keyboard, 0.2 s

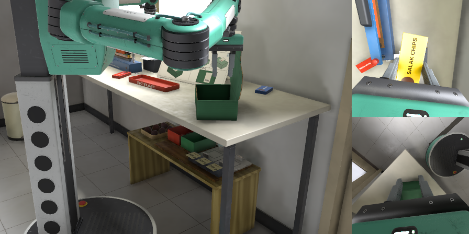R 151 271 1137, -1 100 0, -100 -1 -7, 40. L -151 280 2101, -7 98 17, 92 -1 40, 55. Base. Camera 483, 0 35 94, 100 0 0

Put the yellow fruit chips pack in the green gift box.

L> d5 r6 s47 k2 e3 l1 x3
